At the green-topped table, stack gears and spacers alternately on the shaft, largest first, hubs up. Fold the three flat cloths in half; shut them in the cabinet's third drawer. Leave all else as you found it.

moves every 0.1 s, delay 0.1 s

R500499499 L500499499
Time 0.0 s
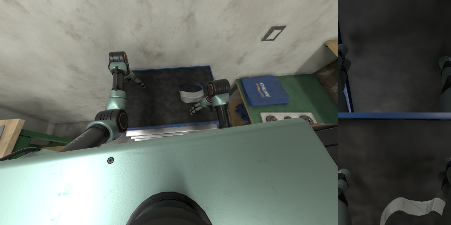C567 R556663321500600499401500485126t500425646i512574647m488574647e571628247 L441663363500600500599500515126t500575645i512426647m488426647e446609283 E492567

E490495
E466484
E433467
E402452
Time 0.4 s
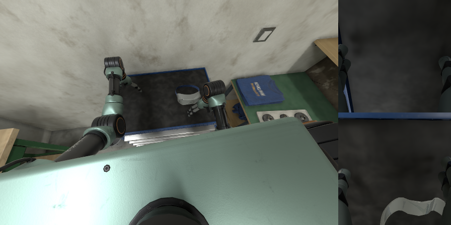C565 R549663325500600499403500477126t500425646i512574647m488574647e569629252 L431663357500600500597500522126t500575645i512426647m488426647e443609278 E487565

E379440
E372437
E381441
E406454
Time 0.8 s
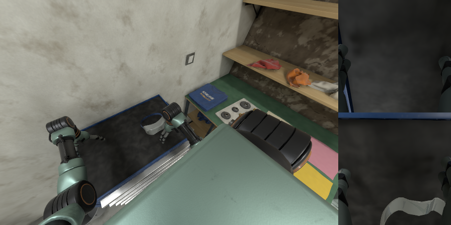C550 R499668332500600500426500433126t500425646i512574647m488574647e552633278 L380668303500600500574500567126t500575645i512426647m488426647e429614240 E458551

E442471
hold
hold
hold
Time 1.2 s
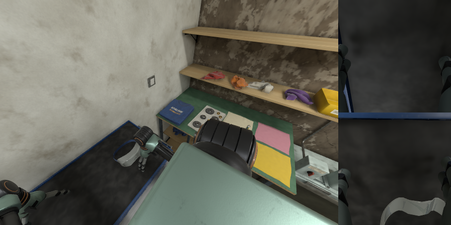C543 R473670326501600500446500416126t500425646i512574647m488574647e538636288 L365670268500600500555500584126t500575645i512426647m488426647e429616220 E443543

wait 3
E498500
E483495
E455487
E425477
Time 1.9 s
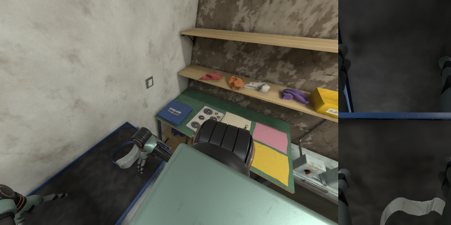C543 R470670326501600500448500415126t500425646i512574647m488574647e537636289 L365670264500600500552500585126t500575645i512426647m488426647e429616218 E442543

E406472
E408472
E432480
hold
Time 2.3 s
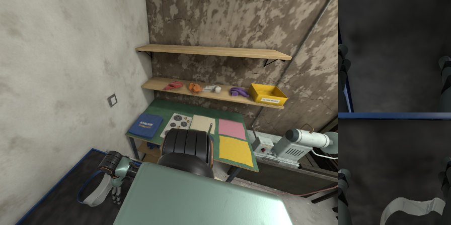C536 R439673308501600500480500402126t500425646i512574647m488574647e514638297 L361673214500600500520500598126t500575645i512426647m488426647e437619192 E422537

hold
hold
hold
hold
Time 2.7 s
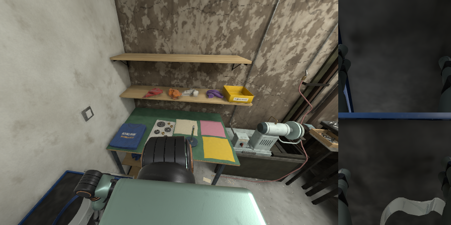C534 R429674299501600500493500400126t500425646i512574647m488574647e505639297 L364674196500600500507500600126t500575645i512426647m488426647e443619184 E414534

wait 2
E505500
E518500
E537500
E559500
E582500
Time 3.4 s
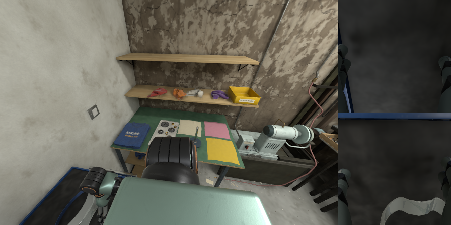C534 R434674304501600500487500401126t500425646i512574647m488574647e510639297 L362674205500600500514500599126t500575645i512426647m488426647e440619188 E418534

E603500
E623500
E641500
E654500
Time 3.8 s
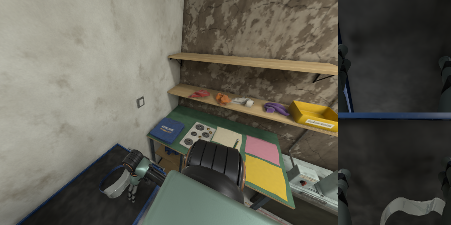C534 R471674325501600500448500415126t500425646i512574647m488574647e537639288 L365674264500600500553500585126t500575645i512426647m488426647e429619217 E442534

E666500
E675500
E680500
E682500
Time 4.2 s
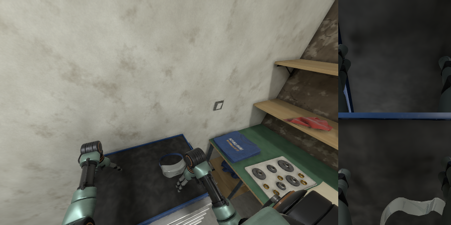C534 R541674322500600499405500470126t500425646i512574647m488574647e568639251 L421674345500600500595500530126t500575645i512426647m488426647e439619267 E483534

E680500
E674500
E665500
E653500
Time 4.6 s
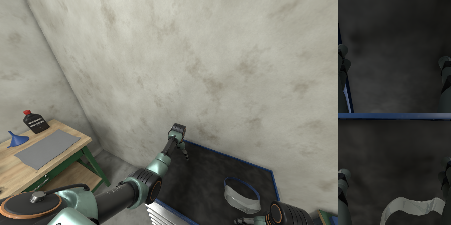C534 R597674266500600499412500547126t500425646i512574647m488574647e564639197 L530674368500600500588500453126t500575645i512426647m488426647e487619301 E528534

E639500
E621500
E602500
E580500
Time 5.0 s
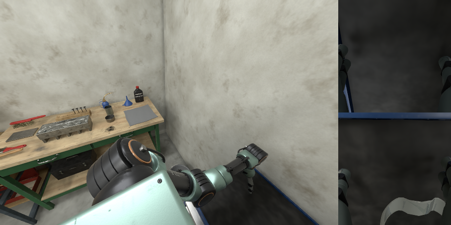C534 R601674202499600500457500591126t500425646i512574647m488574647e534639166 L608674324500600500542500409126t500575645i512426647m488426647e533619296 E565534

E557500
E533500
hold
hold
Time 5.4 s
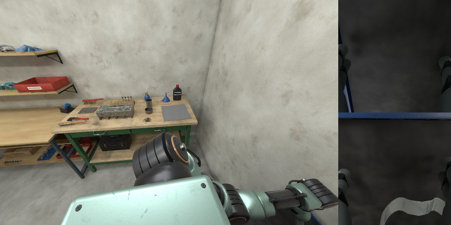C534 R589674175499600500486500599126t500425646i512574647m488574647e514639160 L631674289500600500514500401126t500575645i512426647m488426647e552619284 E582534

hold
hold
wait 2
R499488497501500494500 L494488513500500495500
R500477494501500488500 L489477526501500490500
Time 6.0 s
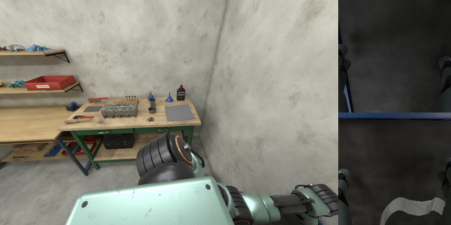C534 R588674173499600500487500599126t500425646i512574647m488574647e513639160 L632674287500600500512500401126t500575645i512426647m488426647e553619283 E583534

R499473493501500487500 L485473530502500489500
R498473493502500487500 L485473530501500489500
R500474493502500486500 L487474529501500490500
R502475493502500487500 L488475530501500490500
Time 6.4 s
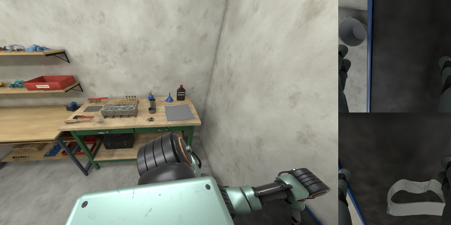C534 R589663170518598502488500599126t500425646i512574647m488574647e508637148 L628663299516599502512500401126t500575645i512426647m488426647e543627289 E583534

R507478492502500489500 L487479532501500490500
R512481490502500490500 L484482534501500490500
R514483488501500490500 L483483535501500490500
R513483488501500490500 L482482536501500491500
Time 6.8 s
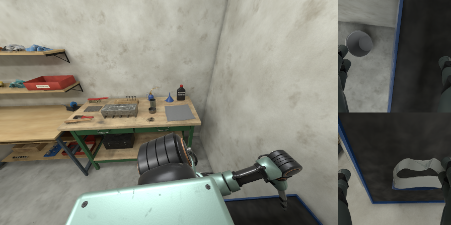C534 R592653166535594504488500599126t500425646i512574647m488574647e507628128 L622653313531595503512500401126t500575645i512426647m488426647e532631303 E583534

R513482488502500490500 L482482536501500491500
R513483488502500490500 L483483534501500490500
R512485490501500491500 L484485530501500491500
R510487491501500492500 L486488526501500493500
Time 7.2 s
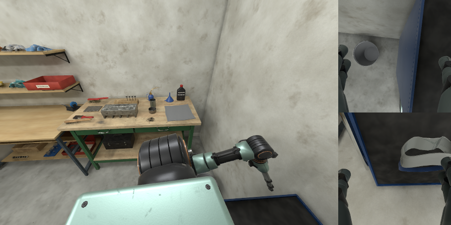C534 R599646161549587506488500599126t500425646i512574647m488574647e512606104 L616646328544589505512500401126t500575645i512426647m488426647e518628326 E583534

R508489493501500494500 L489489523501500494500
R504494496501499497500 L493493514
hold
R500499499
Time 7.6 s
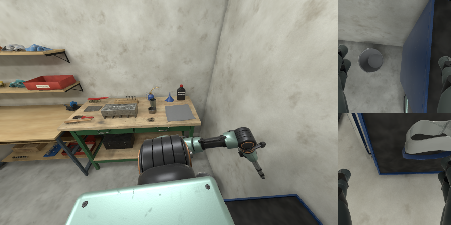C534 R603642158556583507488500599126t500425646i512574647m488574647e521581092 L612641337552585506512500401126t500575645i512426647m488426647e507619341 E583534

hold
hold
hold
L498499500
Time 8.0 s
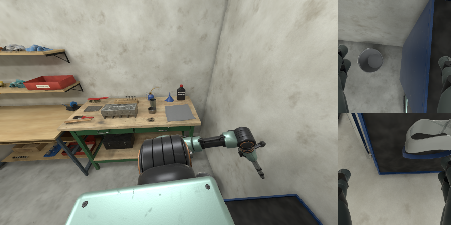C534 R603642158556583507488499599126t500425646i512574647m488574647e521580092 L611641337552585506512500401126t500575645i512426647m488426647e507619342 E583534

L497499500
hold
hold
hold
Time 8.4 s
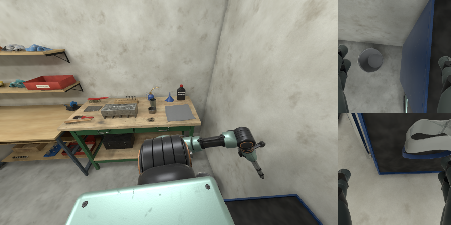C534 R603642158556583507488500599126t500425646i512574647m488574647e521580092 L611641337552585506512500401126t500575645i512426647m488426647e506618342 E583534

B498500500
B491500500
B481500500
L495497500500500499500 B470500500
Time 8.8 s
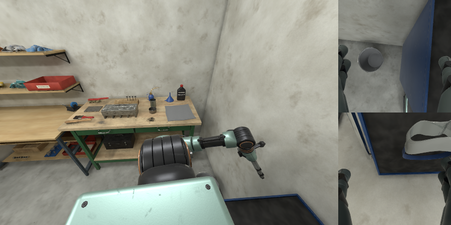C534 R603642158556583507488500599126t500425646i512574647m488574647e520580092 L610642337551586506512500401126t500575645i512426647m488426647e505618342 E583534

B461500500
B452500500
B445500500
B440500500
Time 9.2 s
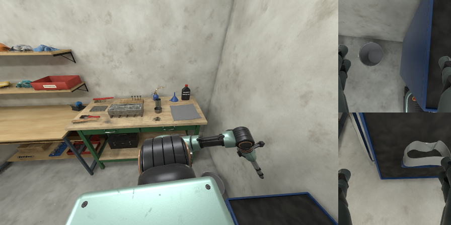C534 R603642158556583507488500599126t500425646i512574647m488574647e524580092 L610641337552585506512500401126t500575645i512426647m488426647e507617343 E583534

B437500500
B434500500
B434500500
B437500500
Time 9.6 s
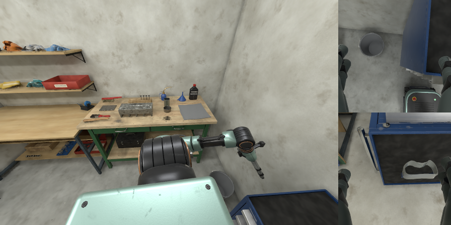C534 R603642158556583507488500599126t500425646i512574647m488574647e525580093 L611641337552585506512500401126t500575645i512426647m488426647e509618343 E583534

B439500500
B443500500
B451500500
B460500500
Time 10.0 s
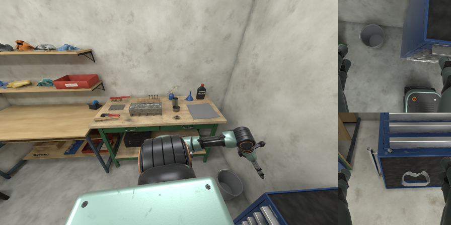C534 R604641158556582507488500599126t500425646i512574647m488574647e525580093 L611641337552585506512500401126t500575645i512426647m488426647e510618343 E583534

B468500500
B477500500
B488500500
hold
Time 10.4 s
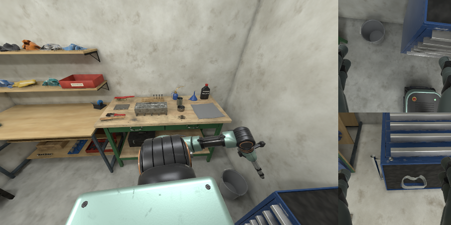C534 R604641158556582507488500599126t500425646i512574647m488574647e523580093 L612641337552585506512500401126t500575645i512426647m488426647e508618343 E583534

hold
hold
hold
hold
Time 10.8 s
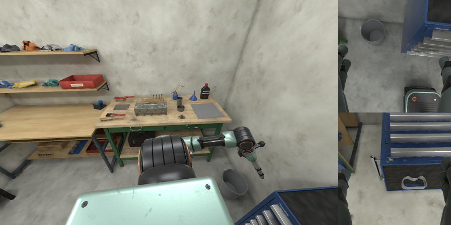C534 R603642158556583507488500599126t500425646i512574647m488574647e520580092 L611642337552585506512500401126t500575645i512426647m488426647e505618342 E583534

hold
E494501
E476504
E447509
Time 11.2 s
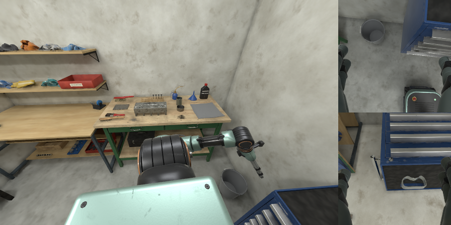C534 R604641159556582508486500599126t500425646i512574647m488574647e524580093 L609641339552585507514500401126t500575645i512426647m488426647e505618343 E582535

E415514
E386520
E365523
E350526
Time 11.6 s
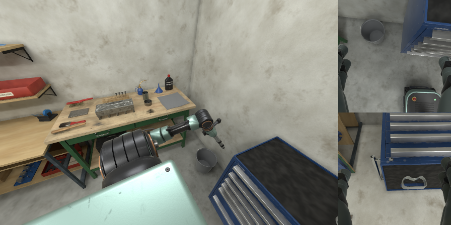C538 R623640202549583528451500587126t500425646i512574647m488574647e572579110 L561640371546585526549500413126t500575645i512426647m488426647e462617335 E561538

E346527
E349526
E363523
R500499499 E384520
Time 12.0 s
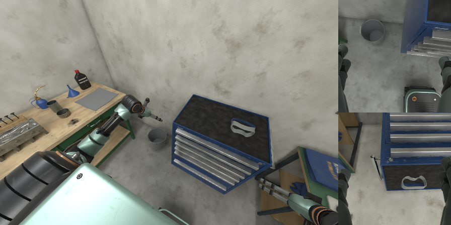C545 R613638283521583552407500538126t500425646i512574647m488574647e630576180 L460637377520585548593500462126t500575645i512426647m488426647e404614288 E522545

E413515
E446509
hold
hold
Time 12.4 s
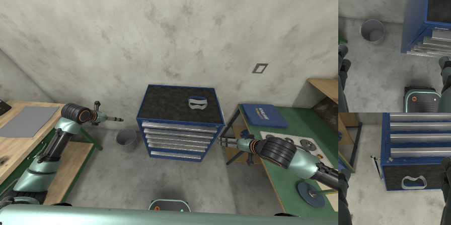C548 R587636320501583556400500502126t500425646i512574647m488574647e640575230 L410636353501585552600500498126t500575645i512426647m488426647e390613250 E501548

hold
hold
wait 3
B500500498
B500500493
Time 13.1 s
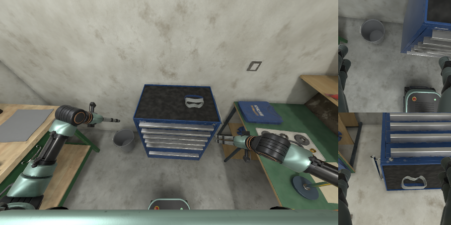C549 R585636322500583556400500500126t500425646i512574647m488574647e640575233 L407636351500585552600500500126t500575645i512426647m488426647e389613247 E500549

B500500488
L500499499 B500500482
B500500476
B500500471
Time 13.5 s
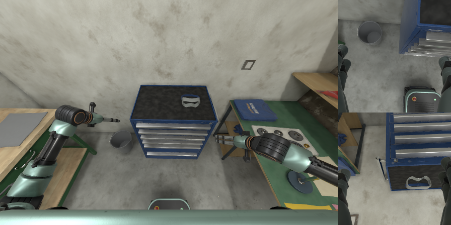C549 R585636322500583556400500500126t500425646i512574647m488574647e640575234 L407636351500585552600500500126t500575645i512426647m488426647e389613246 E500549

B500500465
B500500461
B500500456
B500500452
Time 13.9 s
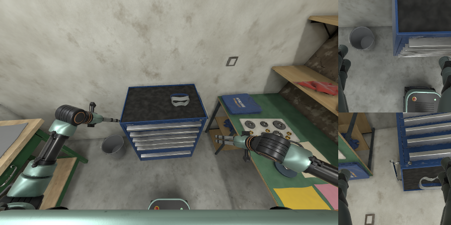C549 R585636322500583556400500500126t500425646i512574647m488574647e639575235 L407636351500585552600500500126t500575645i512426647m488426647e389613246 E500549

B500500446
B500500442
B500500439
B500500434
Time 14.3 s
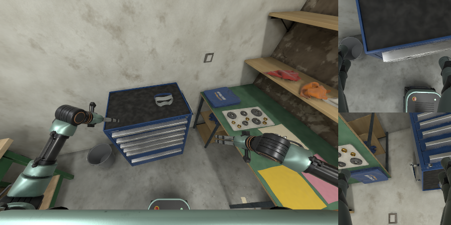C549 R585636322500583556400500500126t500425646i512574647m488574647e639575236 L407636351500585552600500500126t500575645i512426647m488426647e389613245 E500549

B500500432
B500500427
B500500425
B500500423
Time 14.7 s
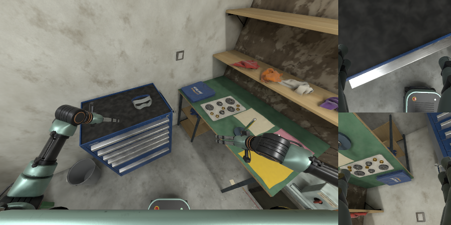C549 R585636322500583556400500500126t500425646i512574647m488574647e639575237 L407636351500585552600500500126t500575645i512426647m488426647e389613244 E500549

B500500421
B500500418
B500500416
B500500417
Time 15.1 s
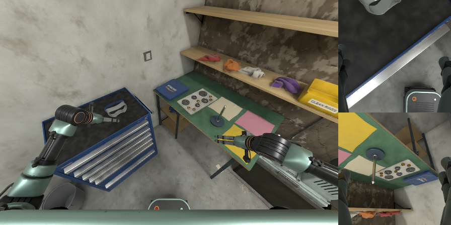C549 R585636322500583556400500500126t500425646i512574647m488574647e639575237 L407636351500585552600500500126t500575645i512426647m488426647e388613244 E500549

B500500415
B500500416
B500500415
B500500417
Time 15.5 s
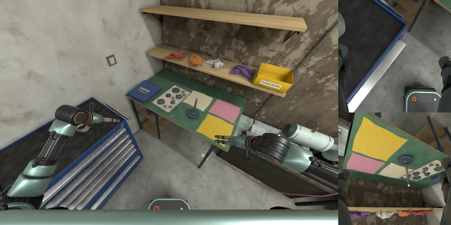C549 R585636322500583556400500500126t500425646i512574647m488574647e639575237 L407636351500585552600500500126t500575645i512426647m488426647e388613244 E500549

B500500418
B500500419
B500500421
B500500423
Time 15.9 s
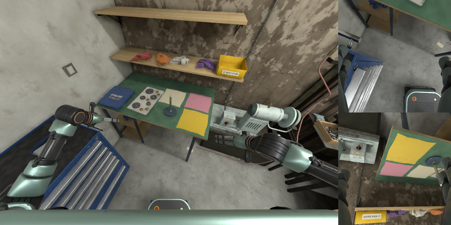C549 R585636322499583556400500500126t500425646i512574647m488574647e639575237 L407636351500585552600500500126t500575645i512426647m488426647e388613244 E500549

B500500425
B500500428
B500500430
B500500435
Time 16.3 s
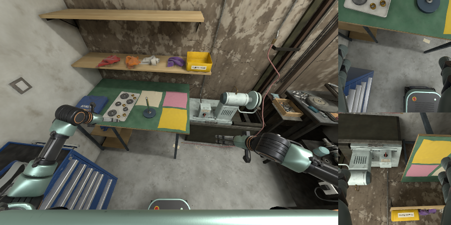C549 R585636322499583556400500500126t500425646i512574647m488574647e639575236 L407636351500585552600500500126t500575645i512426647m488426647e389613244 E500549

B500500439
B500500441
B500500446
B500500450
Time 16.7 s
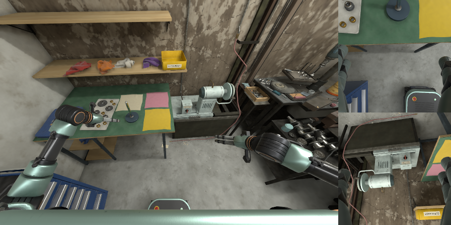C549 R585636322499583556400500500126t500425646i512574647m488574647e639575235 L407636351500585552600500500126t500575645i512426647m488426647e389613245 E500549

B500500455
B500500460
B500500465
B500500471
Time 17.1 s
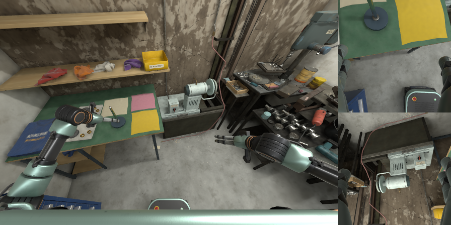C549 R585636322500583556400500500126t500425646i512574647m488574647e639575234 L407636351500585552600500500126t500575645i512426647m488426647e389613246 E500549

B500500476
B500500481
B500500487
B500500492
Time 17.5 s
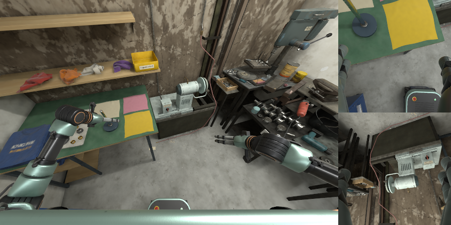C549 R585636322500583556400500500126t500425646i512574647m488574647e639575233 L407636351500585552600500500126t500575645i512426647m488426647e389613247 E500549

B500501497
B504505500
B509512501
B515520500
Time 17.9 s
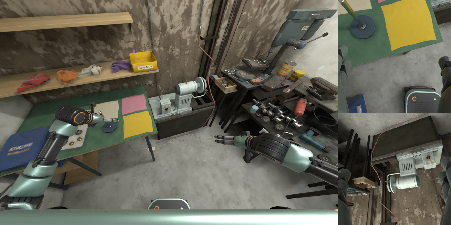C548 R584636322499582557400499500126t500425646i512574647m488574647e639575233 L407636351500585553600500500126t500575645i512426647m488426647e389613248 E500549

B521527500
B526534500
B530540500
B534545500
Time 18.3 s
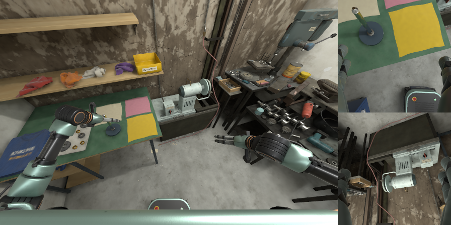C548 R584636322499582557400499500126t500425646i512574647m488574647e641575231 L407636351500585552600500500126t500575645i512426647m488426647e391613246 E500549

B537549500
B539551500
B540552500
B540553499
